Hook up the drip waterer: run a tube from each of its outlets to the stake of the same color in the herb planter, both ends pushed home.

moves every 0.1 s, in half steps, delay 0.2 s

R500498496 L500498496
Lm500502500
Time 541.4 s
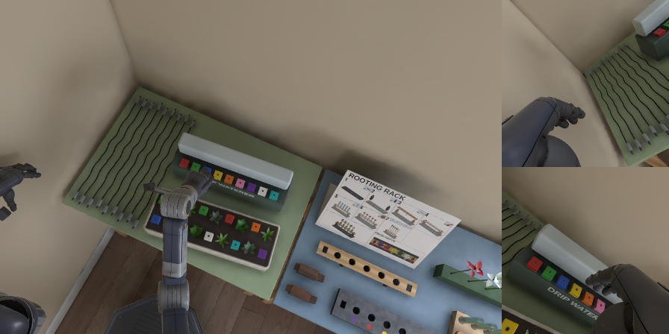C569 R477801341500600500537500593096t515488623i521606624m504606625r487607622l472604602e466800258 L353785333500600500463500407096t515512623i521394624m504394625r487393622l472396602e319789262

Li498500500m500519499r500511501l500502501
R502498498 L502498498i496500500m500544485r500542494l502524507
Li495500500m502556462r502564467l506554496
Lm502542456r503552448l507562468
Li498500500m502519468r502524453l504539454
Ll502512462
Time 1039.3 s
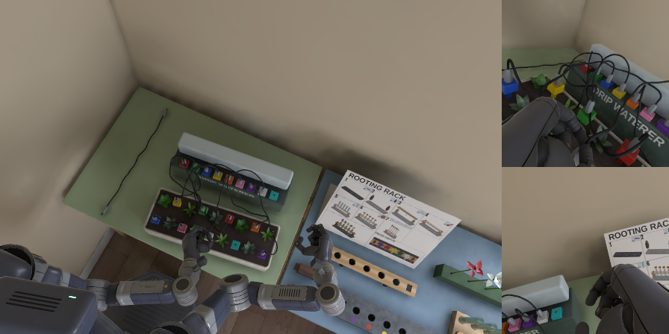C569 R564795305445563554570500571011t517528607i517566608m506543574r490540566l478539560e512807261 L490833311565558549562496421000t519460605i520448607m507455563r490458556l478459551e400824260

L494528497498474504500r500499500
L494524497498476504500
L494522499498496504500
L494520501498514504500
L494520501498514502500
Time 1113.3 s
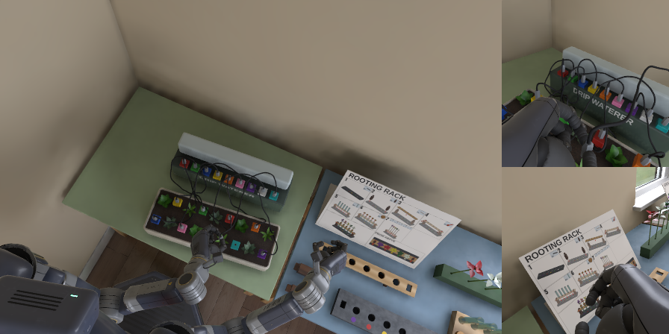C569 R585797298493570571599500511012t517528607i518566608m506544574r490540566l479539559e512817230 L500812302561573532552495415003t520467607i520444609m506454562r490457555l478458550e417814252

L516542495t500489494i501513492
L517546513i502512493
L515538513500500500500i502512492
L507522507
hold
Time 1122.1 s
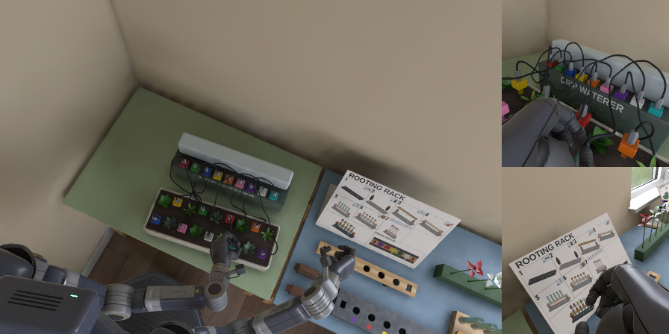C569 R588795295493571570600500510012t517528607i518566608m506544574r490540566l479539559e516814230 L514831305557571541553506415000t518462605i519448607m507457571r490460563l479461557e423811254

L496500498m500500497l500500498
L496504498m500500497r500499497l500500498
L496508498500498500500i506526477m500500497l500499498
L496514498500490500500r500499498l500499498
L496522498500482502500m500499498r500499498
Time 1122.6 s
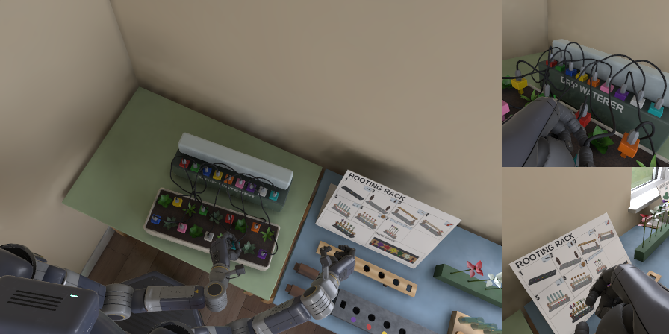C569 R588795295493571570600500510012t517528607i518566608m506544574r490540566l479539559e516814230 L514831304557571541553506415000t518462605i519448607m507457565r490459558l479460553e422811254

L494528499500496502500l500499499
L494534503498516502500t504474481i506526479m500499499r500499499l500499499
L492536503498524504500t504474482i506526480r499498499
L490538505500522504500i506526481
L492532503500504504500
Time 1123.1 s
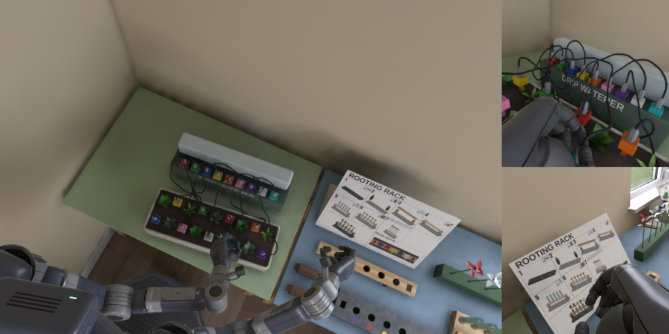C569 R588795295493571570600500510012t517528607i518566608m506544574r490540566l479539559e516814230 L514833304559570539550506414000t518461603i520448605m507455563r490458556l478458551e421812255

L490530501498484504500i506525482
L492528499498474504500
L492524499498476504500
L492522501500496504500
L492520503500514504500
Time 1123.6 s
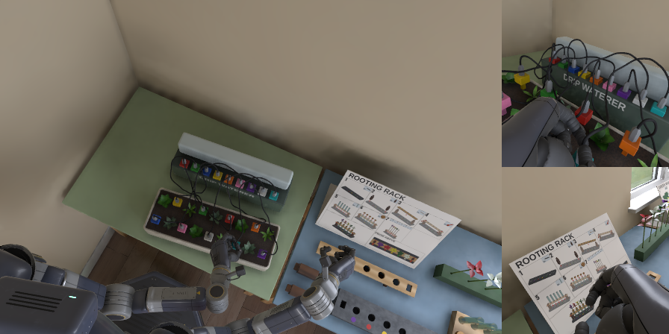C569 R588795295493571570600500510012t517528607i518566608m506544574r490540566l479539559e516814230 L514833304556570544557505418000t518461603i520448605m507455563r490457556l478458551e423810255

Le478518498
L492520503500504502500
hold
hold
L492514501t503477485i505523484m500500501r500501501l500500501
